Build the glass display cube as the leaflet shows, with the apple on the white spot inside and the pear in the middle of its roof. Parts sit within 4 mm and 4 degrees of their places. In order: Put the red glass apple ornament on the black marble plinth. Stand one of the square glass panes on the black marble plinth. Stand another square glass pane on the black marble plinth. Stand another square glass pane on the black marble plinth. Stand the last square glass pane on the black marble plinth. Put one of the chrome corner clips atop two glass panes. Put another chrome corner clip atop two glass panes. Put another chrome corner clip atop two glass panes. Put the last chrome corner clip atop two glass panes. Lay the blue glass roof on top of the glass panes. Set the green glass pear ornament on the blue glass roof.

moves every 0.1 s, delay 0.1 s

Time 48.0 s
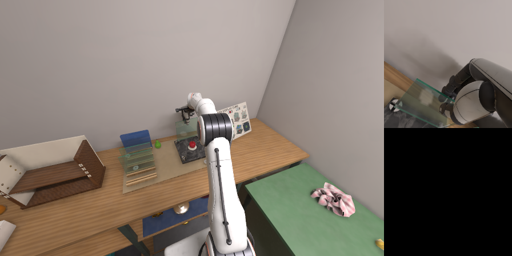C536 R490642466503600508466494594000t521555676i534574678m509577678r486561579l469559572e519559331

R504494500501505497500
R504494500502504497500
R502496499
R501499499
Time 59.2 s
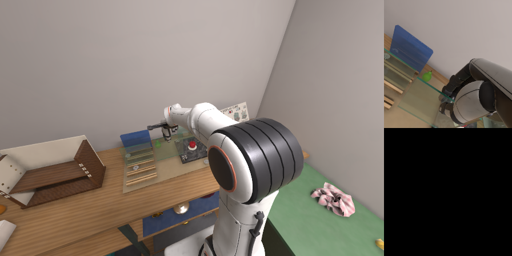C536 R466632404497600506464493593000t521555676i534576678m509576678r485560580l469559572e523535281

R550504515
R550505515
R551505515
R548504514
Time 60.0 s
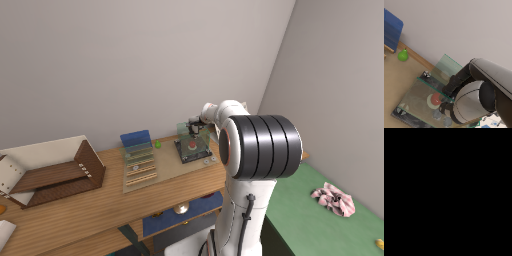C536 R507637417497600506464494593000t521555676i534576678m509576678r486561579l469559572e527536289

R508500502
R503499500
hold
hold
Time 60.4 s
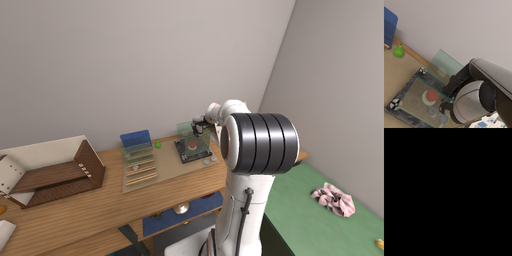C536 R511638419498600506464494593000t521555676i534576678m509576678r486561579l469559572e528536291

hold
R499498499
R498499500501501499500
R497500502501502498500
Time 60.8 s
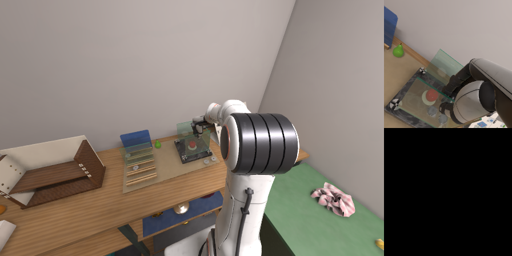C536 R511638419498600506464494593000t521555676i534576678m509576678r486561579l469559572e528536291

R497501501
R498501500
R500500499501500499500
hold
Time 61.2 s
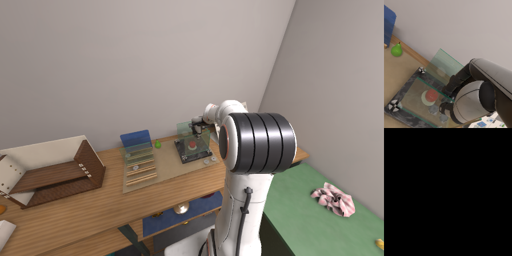C536 R510639420500600507466494594000t521555676i534576678m509576678r486561579l469559572e528536291

hold
R500498499
hold
hold
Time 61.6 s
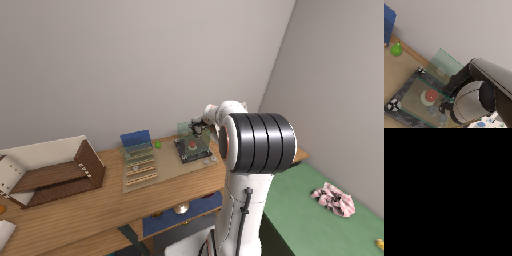C536 R510640420501600507465493594000t521555676i534576678m509576678r486561579l469559572e527536291

hold
R500497498
R499497498500500499500
R498498498
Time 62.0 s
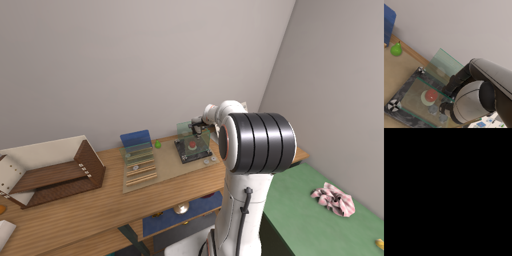C536 R510640420501600507465493594000t521555676i534576678m509576678r486561579l469559572e527536291

R499500498501500498500
R500502498
R499503497501500499500
R498502496501500500500
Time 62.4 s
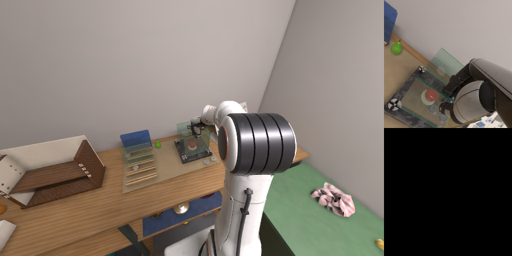C536 R510640420503600508465493594000t521555676i534576678m509576678r486561579l469559572e527536291

R496500495502500500500
R496499496
hold
hold
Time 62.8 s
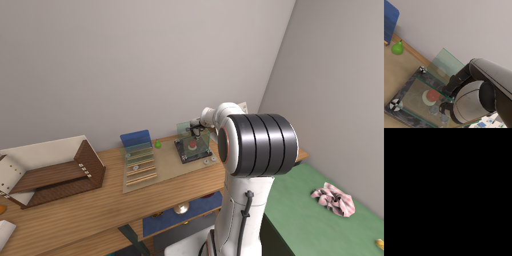C536 R508642419503599510465492593000t521555676i534576678m509576678r486561579l469559572e527536290

hold
hold
R500498498
R500499498
hold
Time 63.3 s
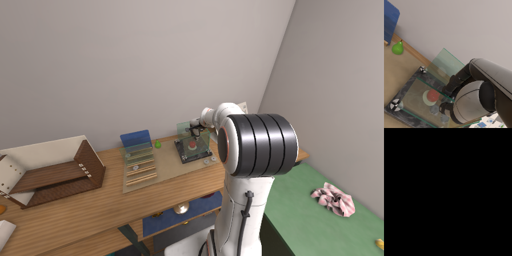C536 R508642419503599510465492593000t521555676i534576678m509576678r486561579l469559572e527536290

R502500499500500502500
R504501500500500503500
R505502501499500502500
R505501501499500502500
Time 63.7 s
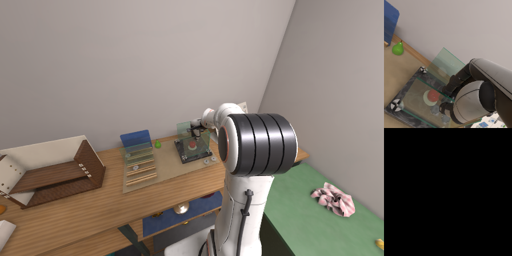C536 R509643419501600510466491593000t521555676i534576678m509576678r486561579l469559572e527536290

R505501501500500502500
R505502500500500502500
R503503500
R502503500
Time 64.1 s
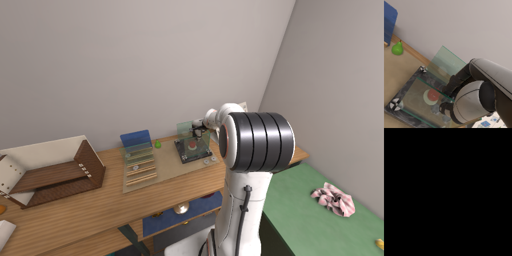C536 R510645420498600508466491594000t521555676i534576678m509576678r486561579l469559572e528537292

R501502499500500500500
R501502499
R501503499
R500505499
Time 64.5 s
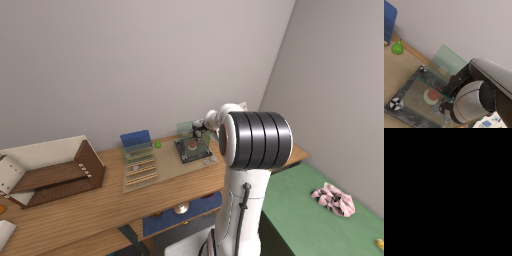C536 R511646420498600508466491594000t521555676i534576678m509576678r486561579l469559572e528537294

R500498499
hold
hold
hold
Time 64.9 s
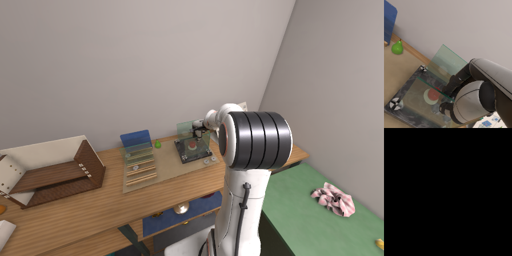C536 R511646420498600508466491594000t521555676i534576678m509576678r486561579l469559572e528537294

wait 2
R501499498t501518494i498491497m499492497
R501500498t501508498i499496499m500496499
Rt500499500i500501500m500501500
Rt500499500
R500499499t500499499i500502499m500502499
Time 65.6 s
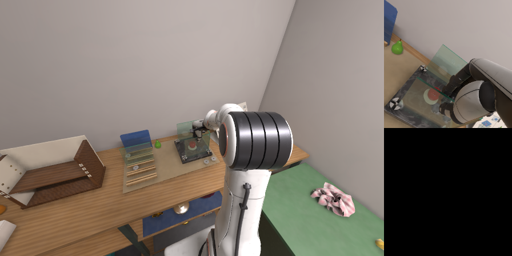C536 R511646420498600508466491594002t521554677i534577678m509577678r486561579l469559572e528537293

R500497499t500498500i500502500m500502500
R500486499t500496500i500505500m500505500r500500501l500500501
R498475499t500490500i500511500m500510500r500499502l500499502
R488469497t500492500m500509500r500497509l501497507
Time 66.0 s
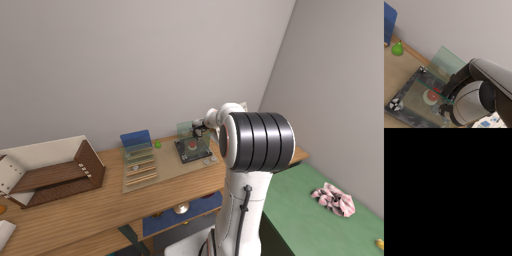C536 R511643420498600509466491594009t521551677i534581678m509581678r486561580l469559573e528537292

R474471495499500500500r500498506l501498505
R460478493r500496506l501498507
R452488492r500499507l501499506
R448493491
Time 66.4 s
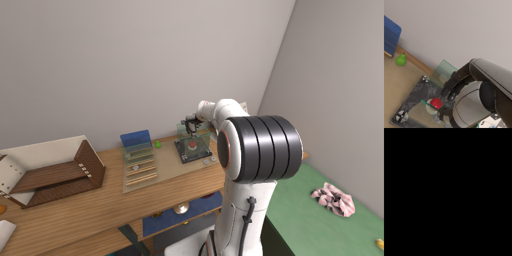C536 R498632418498600508466492594024t521544677i534589678m509589678r486557588l469556580e526535287

R447493491
R449493491l500500501
R448493491r500500501
R449494491499499501500
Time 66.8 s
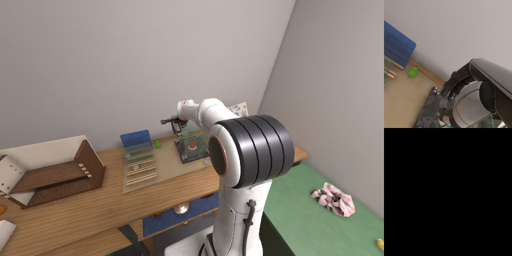C536 R478630415498600508465492594024t521543677i534589678m509589678r486557593l470556584e523535286

R448496491
R450501492
R450506492
R451509491
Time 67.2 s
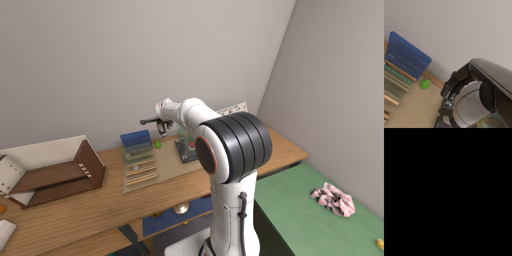C536 R452629411498600507465493593024t521543677i534589678m509589678r486557594l469556584e518537289

R450510491
R449510491
R449510491500499501500
R450510491
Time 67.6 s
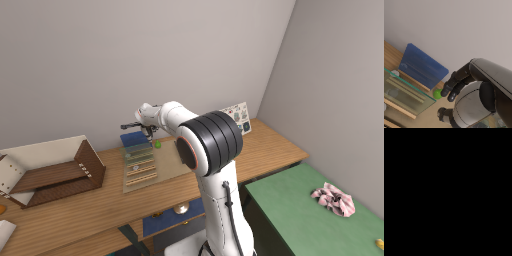C536 R430634407498600506464494593024t521543677i534589678m509589678r486557594l469556584e509539295

R453511492
R458516493
R468521494
R482524496
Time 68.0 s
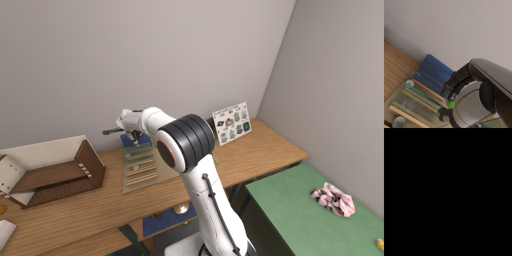C536 R410641404498600506464494593024t521544677i534589678m509589678r486557594l469556584e498545301

R495522498
R502517500
R503514500
R502508499
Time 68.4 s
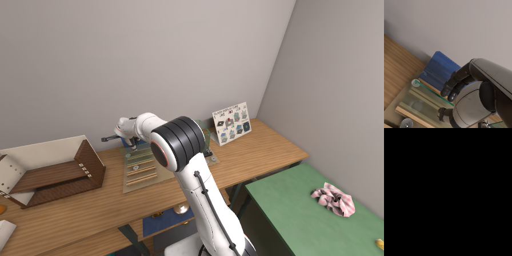C536 R407650403498600506464494593024t521544677i534589678m509589678r486557594l469556584e494548303

R501502499500500500500
hold
hold
R502499500
hold
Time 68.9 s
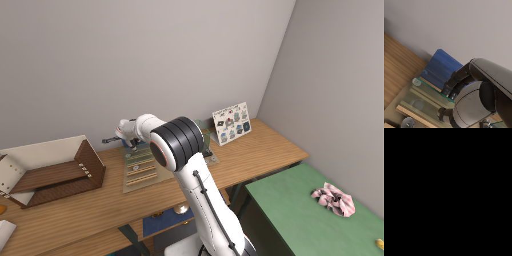C536 R407652403498600506464494593024t521544677i534589678m509589678r486557594l469556584e493548304

hold
hold
hold
R502499500
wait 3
Rt500505500i500495500m500495500
hold
Rt500505500i500495500m500495500
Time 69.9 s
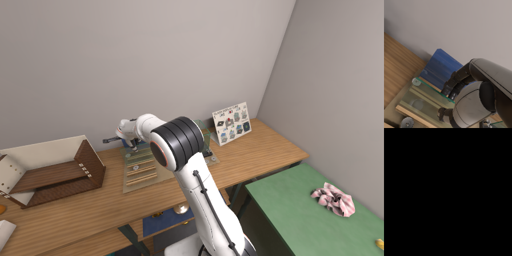C536 R407652403498600506464494593023t521544677i534589678m509588678r486557594l469556584e493548304

Rt500505500i500495500m500494500
Rt500504500i500495500m500495500
Rt500504500i500495500m500494500
Rt500505500i500495500m500494500
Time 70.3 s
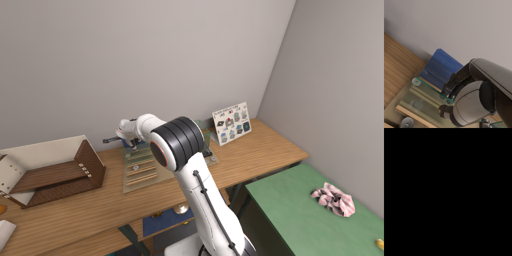C536 R407652403498600506464494593009t521551677i534581678m509580678r486557594l469556584e493548304

Ri500495500m500494500
Rt500500499i500495500m500499500
R502499499t501508497i499497498m499496497r500500499l501500499
Rt502516494i498495497m499493495r500500496l501501496
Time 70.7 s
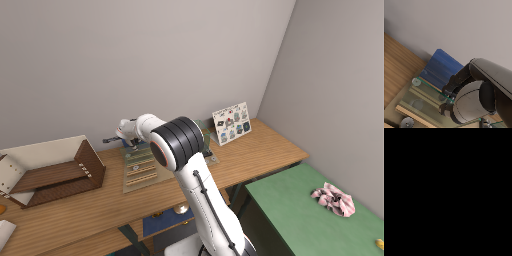C536 R407652403498600506464494593002t521552677i534576679m509576679r486557594l469556584e493548304

Rt502523492i498493496m499490495
R502492500i498492497r500500496l501501496
R504480500500501500500t502520493r500500496l501501497
R509473503500505501500m499490495r500500496l501501497
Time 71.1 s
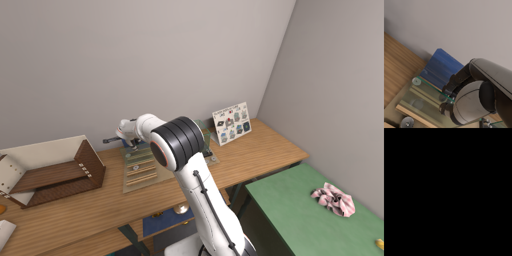C536 R407651403498600506464494593000t522555676i534576677m509576678r486557590l470557580e494548304

R517475507500511501500r500501496l500501497
R523484510500515500500r500501496l500500497
R525491510500517499500r500501496l500500497
R526495510500517499500r499501496l500501497
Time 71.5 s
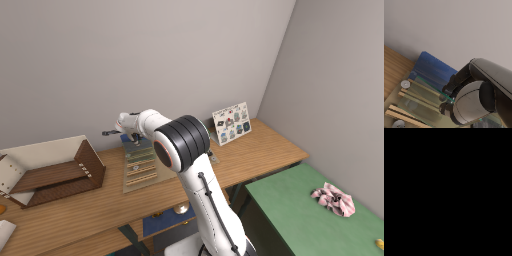C536 R413643406498600506477494597000t522555676i533576678m509576678r486558585l470558576e496546302

R526496511500517499500
R527496511500518499500r499502498l500501498
R526496511501517499500
R527495511501517499500
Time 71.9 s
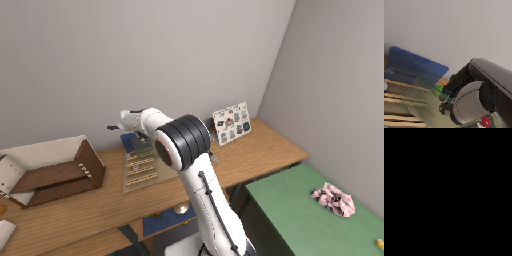C536 R424641411500600506503494600000t522555676i533576678m509576678r486559581l469559573e497546303

R527495511500517499500t501520493r500502499
R527496511500517500500
R526496511500518500500
R527496510500518499500
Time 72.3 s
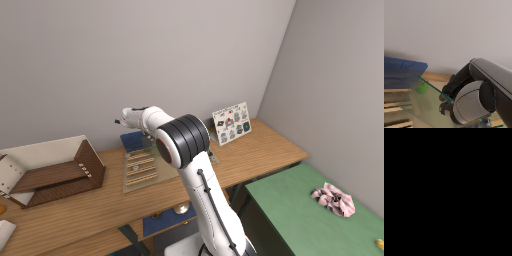C536 R435640416501600506529494596000t521555676i533576678m509576678r486561580l469559572e497547305

R526496510500517499500
R527496511500517499500
R526496511500517499500
R526496511500517499500
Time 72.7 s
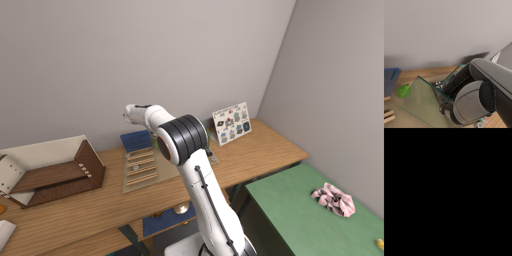C536 R446639421502600505553494585000t521555676i533576678m509576678r486561580l469559572e496550309

R527496511500517499500
R527496511500517499500
R527496511500517499500
R526496511500517499500
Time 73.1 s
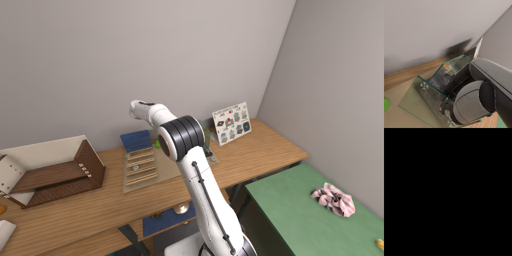C536 R458638426504600504573494568000t521555676i533576678m509576678r486561580l469559572e495554315

R526496511500518500500
R526497511500517500500
R526497510499515500500
R524498509499512499500
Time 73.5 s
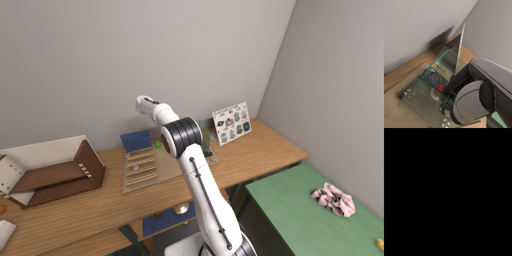C536 R468637431505600503588494547000t521555676i533576678m509576678r486561580l469559572e494560322

R521500507500507499500
R515501505500503499500
R509499502
hold
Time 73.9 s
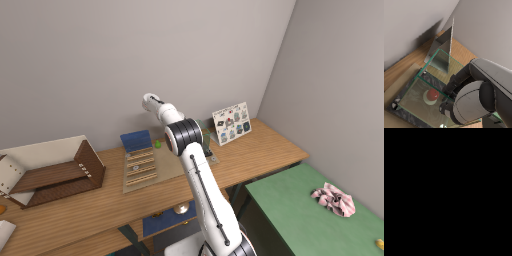C536 R477638434506600502593494536000t521555676i533576678m509576678r486561580l469559572e495563327

R501499499
hold
hold
R501497499
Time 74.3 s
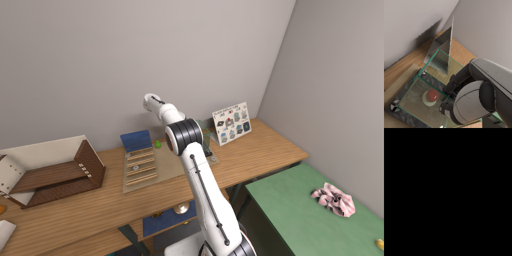C536 R478638435506600502593493536000t521555676i533576678m509576678r486561580l469559572e495563327

R502498499
R504499498500499500500
R506500497500497500500
R506499497500497500500
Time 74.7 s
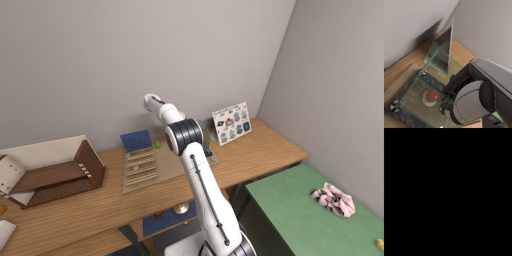C536 R478639434507600502593493536000t521555676i533576678m509576678r486561580l469559572e496563327

R504499498
R502501499499500499500
hold
Rt500519493
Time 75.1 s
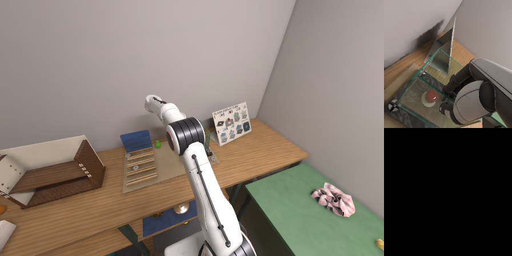C536 R480639434507600501592493539000t521555676i533576678m509576678r486561580l469559572e497562326

hold
hold
R500497499
R498496500498499500500
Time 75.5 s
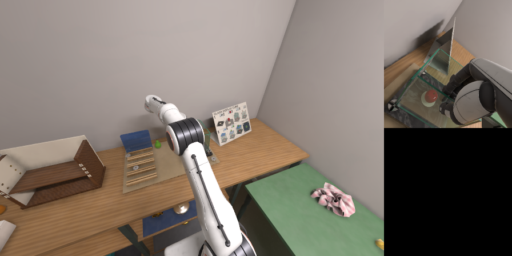C536 R480640434508600501592493539000t521555676i533576678m509576678r486561580l469559572e496562326

R498496501
R499498501
R500501499500500499500
R500502499
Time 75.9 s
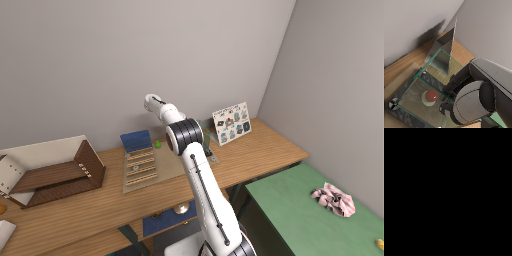C536 R479639434508600499591493540000t521555676i533576678m509576678r486561580l469559572e496563327

R499502501500500499500
R498501503
R497500503499500499500
R498499502
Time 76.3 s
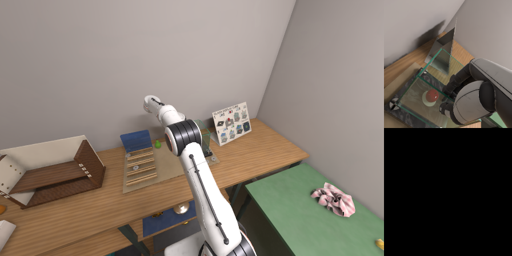C536 R478641435509600499591492540000t521555676i533576678m509576678r486561580l469559572e495565328

hold
hold
hold
R501498499
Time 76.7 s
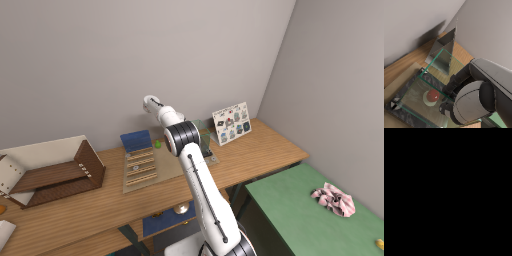C536 R477641436510599498591491540000t521555676i533576678m509576678r486561580l469559572e494567330

R501499500
R501500501
R501500500501500500500
R502501497502500501500
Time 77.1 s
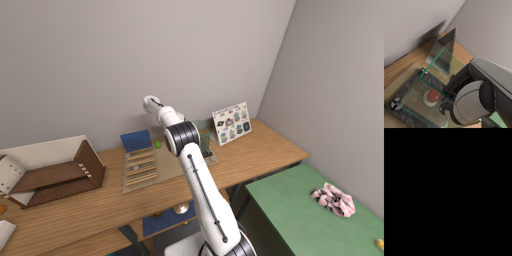C536 R477642436510599498591491540000t521555676i533576678m509576678r486561580l469559572e494568330

R502501495503500501500
R503500494503500501500
R502501494502500501500
R503502495
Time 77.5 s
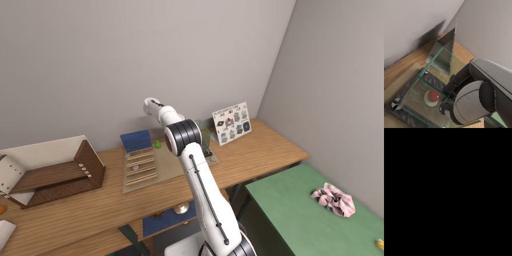C536 R478643435509600502591491540000t521555676i533576678m509576678r486561580l469559572e495565328

R503502496501500501500
R502502497
R501502497
R501503498
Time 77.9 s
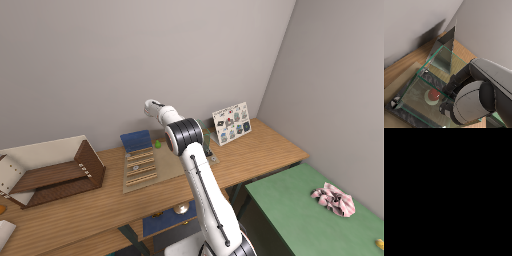C536 R478645434508600503592492539000t521555676i533576678m509576678r486561580l469559572e496562326

R501503499
R501503499
R501503499
R501504499
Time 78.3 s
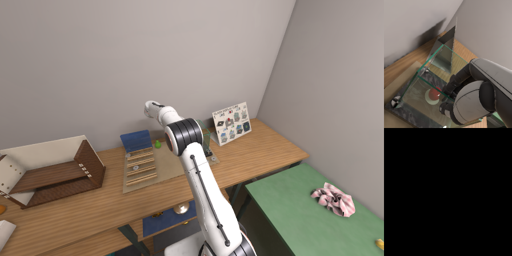C536 R478647434508600503592491539000t521555676i533576678m509575678r486561580l469559572e495563326

R501498499
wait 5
R501500499t499517494i498494498
Rt499504499i501510503m499490493
Rt499480504i499535506m498481469r500499502l500500501
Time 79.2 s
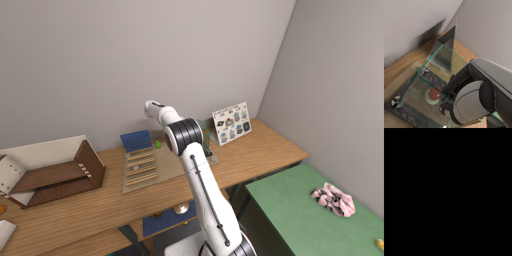C536 R478647434508600503592492539000t521555676i533576678m509576678r486561580l469559572e495563326

Rt498453504i494553503m498480445l501498503
Rt500445501i491554497m500490438r500495509l501497507
Rt502451496i492535494m501494450r500497511l501497509
Rt502470494i493521494m501501474
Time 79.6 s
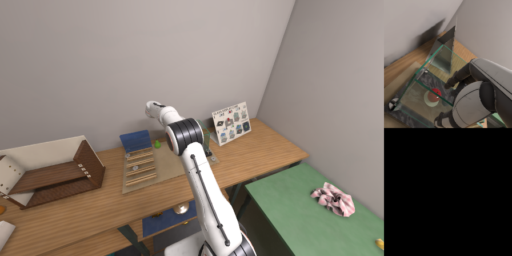C536 R479647434508600503592492539059t519514681i528627682m507563633r486559583l469557576e495563326

Rt501485496m501500492r500501505l501500505
Rr500500503
hold
Rl500500501
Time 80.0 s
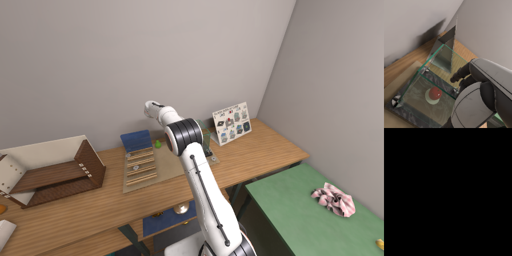C536 R478647434508600503592492539099t521485675i521648676m509562606r486557593l470556584e495563326

R501497499t500508502i500491502
R501487499t500514502i500485502
R502475497t500516501i500482501
R506468486t500512500i500487500
